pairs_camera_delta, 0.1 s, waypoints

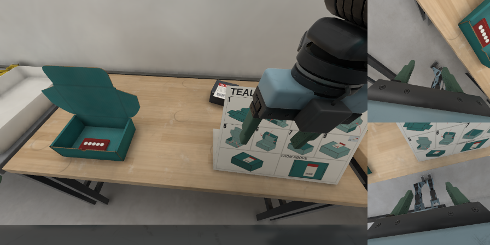R 157 29 256, 0 65 76, 100 7 -6, 83. L -482 149 325, 0 64 77, 86 -38 32, 68. Base. Head 0 50. Camera 1317, 0 -64 -77

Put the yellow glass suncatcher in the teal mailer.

R: position x=+1 y=+0 z=+0 | L: position x=+1 y=+0 z=-2 rotation rx=+0.3 ry=+0.2 rz=+0.5 | base forward=+3 left=-35 turn_left=+0.5 | head pan=+0.0 tilt=-0.4
